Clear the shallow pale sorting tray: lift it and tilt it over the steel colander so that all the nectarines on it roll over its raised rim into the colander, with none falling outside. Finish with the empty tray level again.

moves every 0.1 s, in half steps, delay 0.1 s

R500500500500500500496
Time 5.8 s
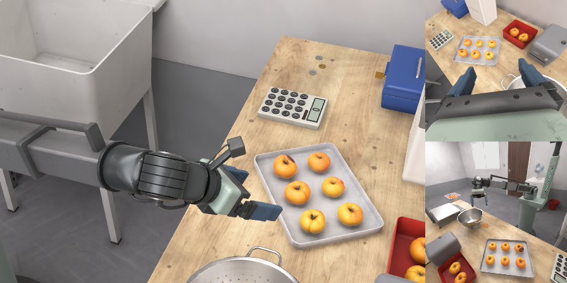C541 R520690424570559539551497414094e460663416

R499500503497498499500
R501502509493496497492
R502504518484492494500
R503504527475486490491
R505506537465480487500
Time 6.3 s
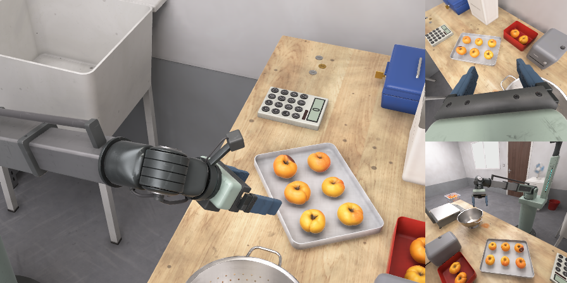C541 R521690427570560537555488417082e460663418

R506508549457474485492
R506510556451470484500
R506510556450470485492
R507512558448470486500
R505514559449470488493
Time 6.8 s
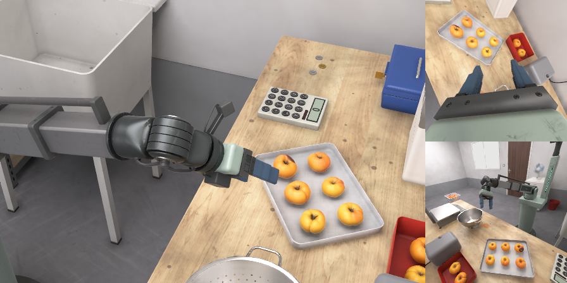C541 R522693441571565528568448448063e461663435

R505514559450468490500
R506514560450466490492
R506516560451466491500
R506518560450466493492
R505518559451466494500
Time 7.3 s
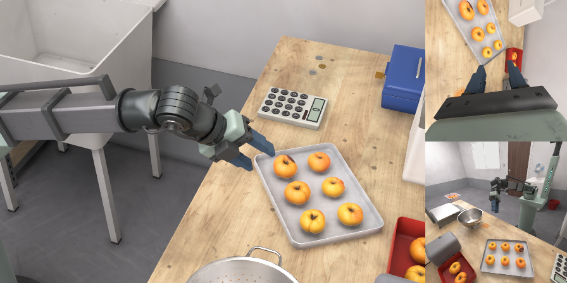C541 R524697458570569517570429501044e462665455

R505518562449464495493
R505518559450466497500
R505520559451466499492
R507520558451464499500
R506520556452462500493
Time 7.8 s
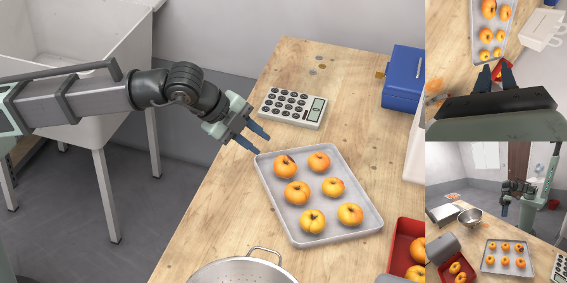C541 R525702475568573506558441556025e463668475

R505522554452464503500
R505524554450462504492
R504522550453462505500
R504524550453462505496
R504526550452462508500
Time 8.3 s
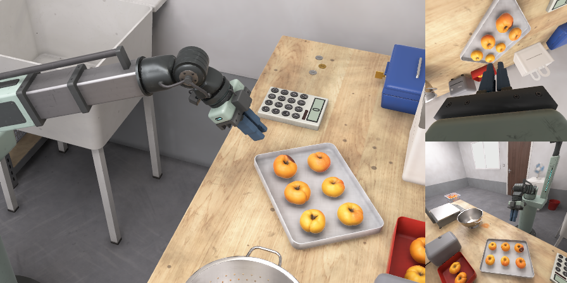C541 R527708489566575496531478592006e465672493

R505526547453462509495
R505526544453462509500
R505526540454462511500
R504528538454462514500
R503528534454462514500
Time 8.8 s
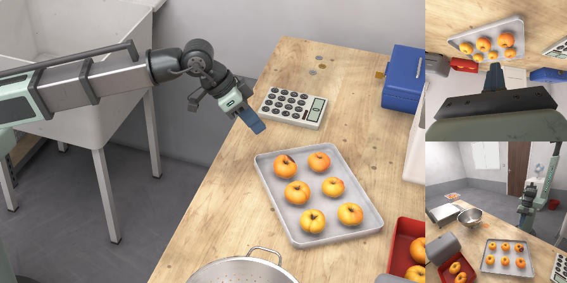C541 R528716502562577485495523597000e468678510

R503528534455460515500
R505528530456462517500
R505530526456462517500
R503530522457462519500
R502528518460464519500
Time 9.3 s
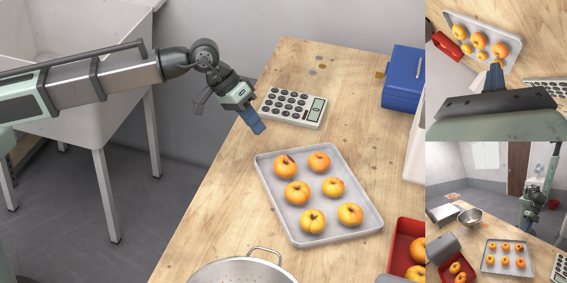C541 R529724510558577474457557570000e471684522

R504528514463466520500
R504528509471474514500
R506530508484484508500
R504532507492492506500
R504526502
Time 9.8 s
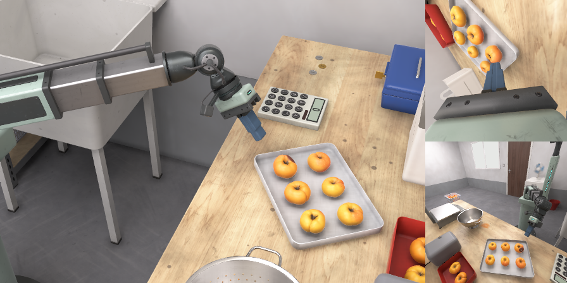C541 R530732513555577467435564540000e474692529

R501514502
R500506500
R500502500
hold
hold
R502504499
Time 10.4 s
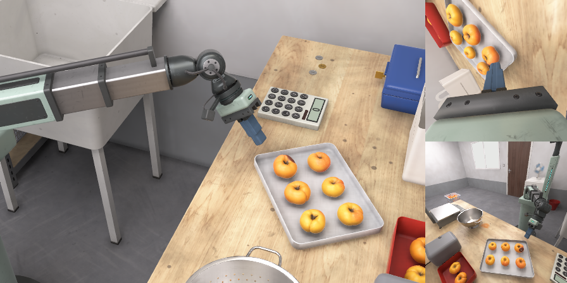C541 R531735513555577467434564540000e475695530

R505512497
R510526493
R513540491
R513550491
R512556492
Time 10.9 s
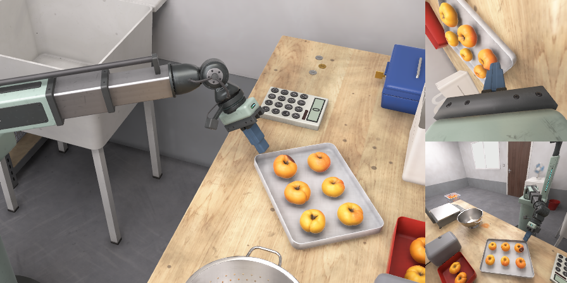C541 R533742512555577467434564540000e476700529

R497548502
R471526517500498500500
R452508529500496500500
R444506535500494500500
R444506535
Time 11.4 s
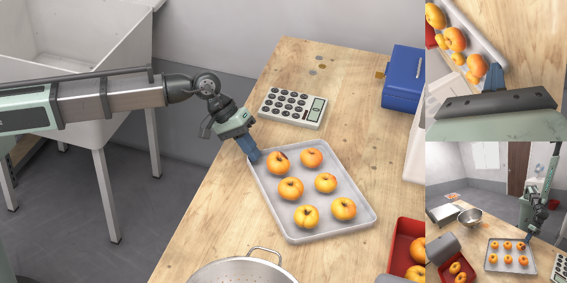C541 R527750516556576468434565538000e472708531

R444506535501496502500
R444506535501496502500
R444506535499496503500
R443506533499496503500
R443506533501496502500
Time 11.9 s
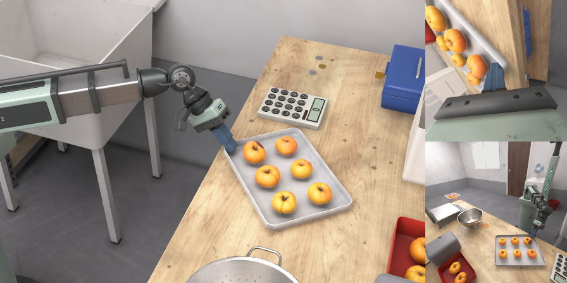C541 R512750525558576470433565536000e456708537

R443506533501496502500
R444506535499496503500
R445506534
R445506534499498503500
R449506531
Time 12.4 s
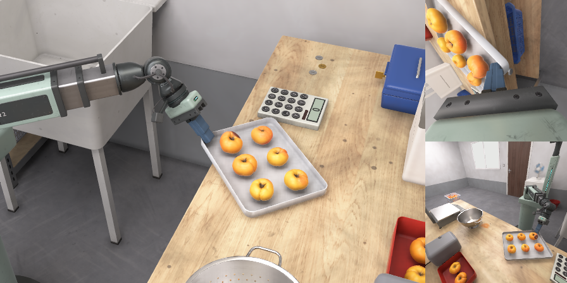C541 R498750534558576472432565534000e441708543

R457506526501498502500
R466506520
R479506512
R486500507
R487490506498498501500
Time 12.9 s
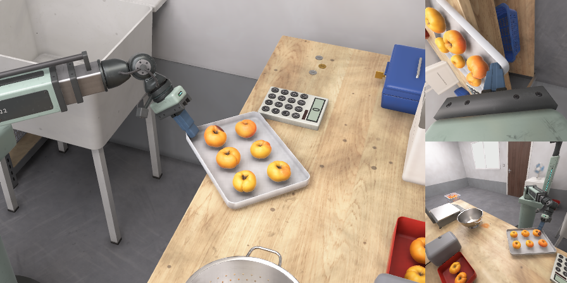C541 R489750539559576473431565533000e432709547

R482478509498502497500
R474468515494508492540
R469470508493514486540
R473484489490518481540
R481496464485518477540
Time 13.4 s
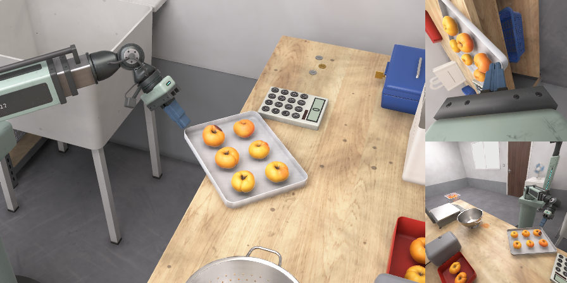C541 R483744541562570465440572535005e425706552

R492500448483516475540
R499504441483516475534
R504508445483516478500
R505510456484514479500
R505512463486512483500
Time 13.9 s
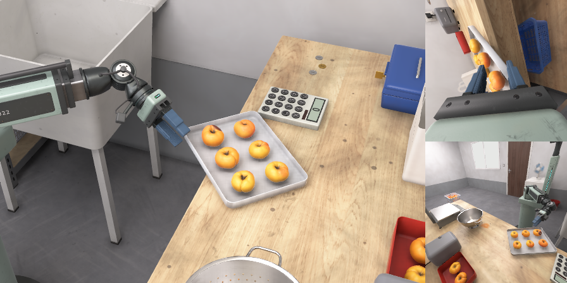C541 R482745527569548445463588530050e419717550

R504510473490508488500
R503508483493506493500
R502506492
R501502497499502498500
hold
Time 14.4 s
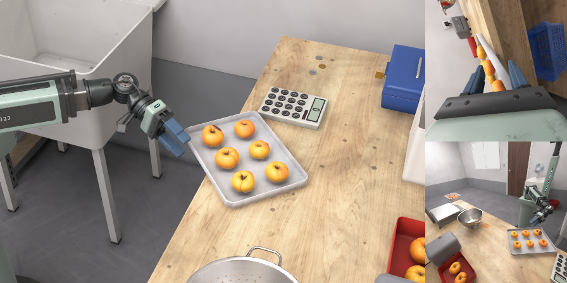C541 R482747521569537438472593525052e419724549

R500500500
hold
R499500503500498500500
R498500508498496501500
R497500514499496503500
R497500517501496502500
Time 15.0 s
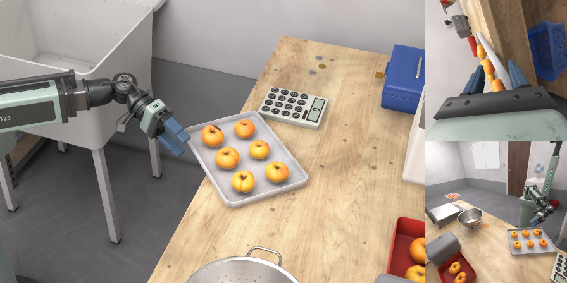C541 R482747523570537439472593524052e419725549

R498500511499496498500
R499502506496498493500
R501506502491500489500
R502512499485500484500
R502514499481500479500
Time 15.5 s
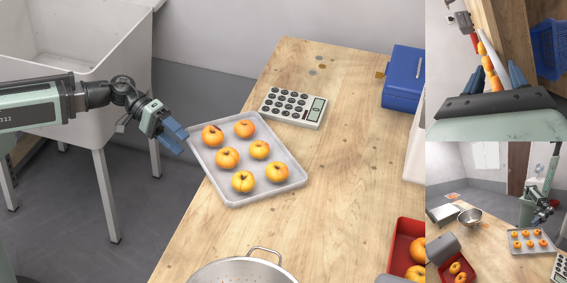C541 R482748525573530438477595519052e417727551

R503514501479500475500
R511512498482498476500
R521510496483492478500
R534506494487484484500
R543502493494474492500
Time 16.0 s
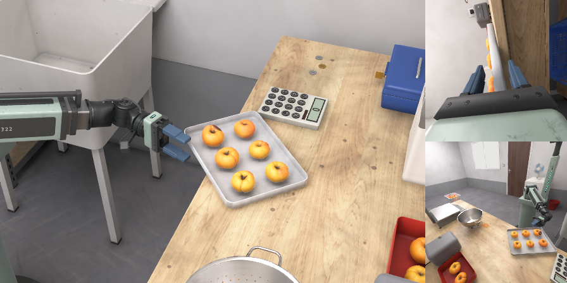C541 R485751524579503439498600501052e417743551

R541500492499466498500
R533500492500464500500
R528500496500466500500
R528500496500468500500
R526500495500472500500
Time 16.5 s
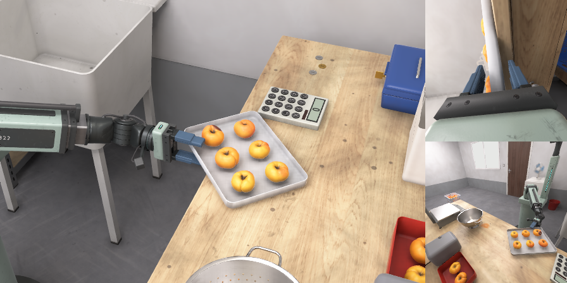C541 R495751522594500465500600500052e418745538

R523500495500476500500
R518502498501482502500
R513502498501490502500
R506500498500494500500
R502500499
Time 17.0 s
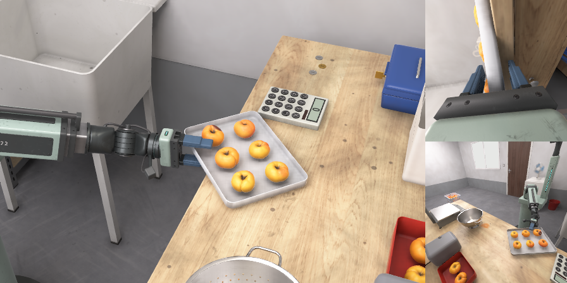C541 R501752521598501482499600500052e420745529

hold
R500500500500500500460
R500500500500500500460
R500500500500500500460
R500500500500500500460
R500500500500500500460
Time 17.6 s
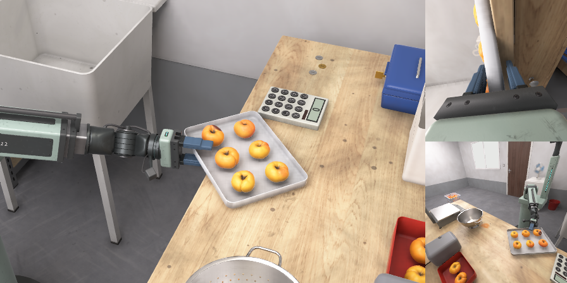C541 R501752521598501483499600500040e420745528

hold
hold
R500498500
R500492500
R500482500501500497500
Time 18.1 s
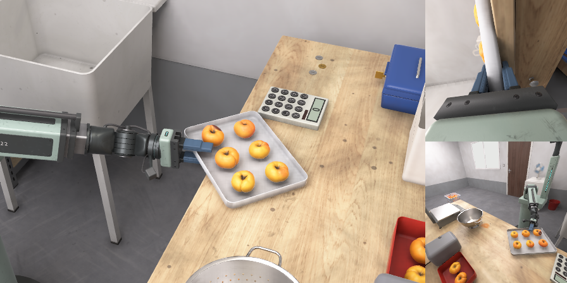C541 R501751521598501482499600500029e420745528

R502470499501500494500
R506460498
R511456498
R514454496
R513460494
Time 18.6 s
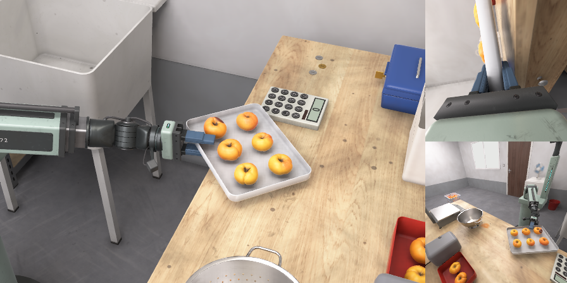C541 R502743521598501483499600501029e421739528

R509472496
hold
hold
hold
R500494500498500494500
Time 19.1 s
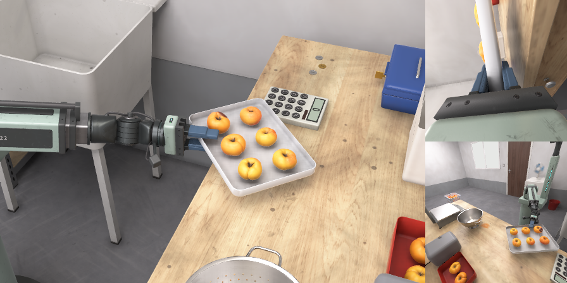C541 R504739520598501483499600501029e423735527

hold
R500494500498502494500
R499492498
R498486494500506493500
R497482488501510494500
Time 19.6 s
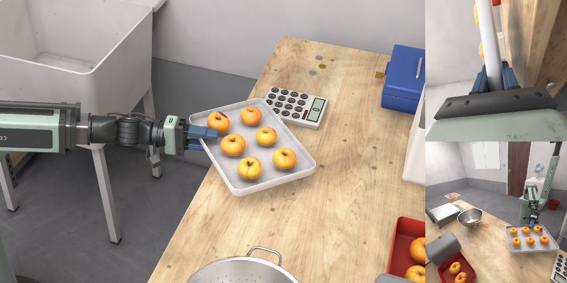C541 R504739519598499482501600500029e423736527

R496476479499512496500
R494468468497516495500
R491462458498520494500
R489456447499522496500
R488450434498522494500
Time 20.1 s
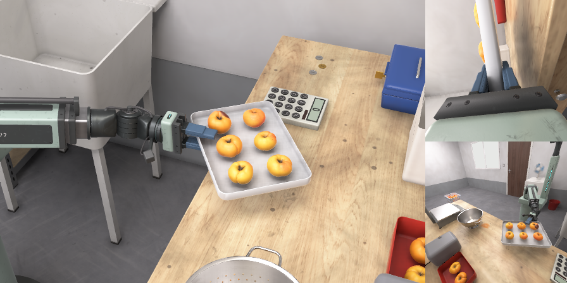C541 R502732511594499466501600501029e423731527

R485450423497522495500
R487450418498522497500
R486450413499522496500
R487452411498524494500
R486456413497524495500
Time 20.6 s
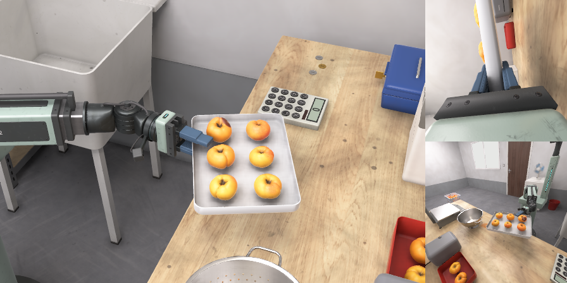C541 R498719488585499447501600501029e424720519

R489462414498522497500
R488466412498522497500
R489476414501522497500
R491480417502524499500
R494486430502522499500
